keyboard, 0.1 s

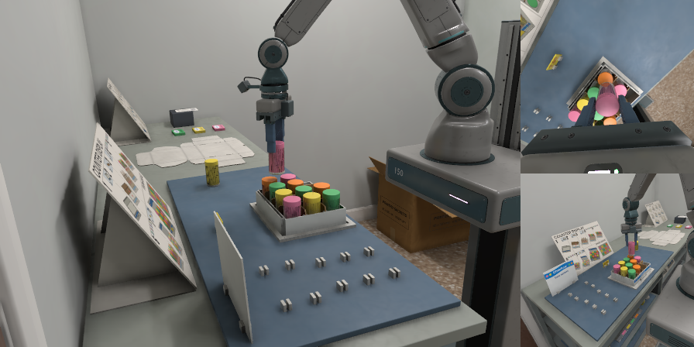R 26 280 1038, -1 100 0, 45 1 89, 40. Camera 467, -2 32 95, 100 5 0

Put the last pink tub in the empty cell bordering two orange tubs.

> d22 s3 x2
